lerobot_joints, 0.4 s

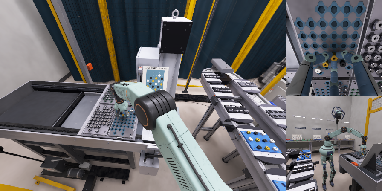R joints -34 53 59 -4 62 -20, 535 368 2, 0 0 -100, 57 82 0, 12, tips 0 -14 145, 11 7 145, -13 7 145. Torso joints 302. Base. Camera 54 211 626, 75 1 -66, 2 -100 0
{"j1.pos": -34.1, "j2.pos": 53.1, "j3.pos": 59.5, "j4.pos": -3.7, "j5.pos": 62.4, "j6.pos": -19.9, "grip.pos": 9, "thumb_x.pos": 0.0, "thumb_y.pos": -13.7, "thumb_z.pos": 145.1, "index_x.pos": 11.4, "index_y.pos": 6.8, "index_z.pos": 145.2, "middle_x.pos": -13.3, "middle_y.pos": 7.5, "middle_z.pos": 145.1, "t1.pos": 301.9, "forward.pos": 0.0, "left.pos": 0.0, "turn_left.pos": 0.0}

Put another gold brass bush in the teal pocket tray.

{"j1.pos": -34.1, "j2.pos": 53.4, "j3.pos": 59.6, "j4.pos": -3.7, "j5.pos": 62.0, "j6.pos": -19.9, "grip.pos": 14, "thumb_x.pos": 0.0, "thumb_y.pos": -18.7, "thumb_z.pos": 145.9, "index_x.pos": 15.2, "index_y.pos": 9.2, "index_z.pos": 145.8, "middle_x.pos": -16.9, "middle_y.pos": 9.8, "middle_z.pos": 145.7, "t1.pos": 301.9, "forward.pos": 0.1, "left.pos": 0.0, "turn_left.pos": 0.0}
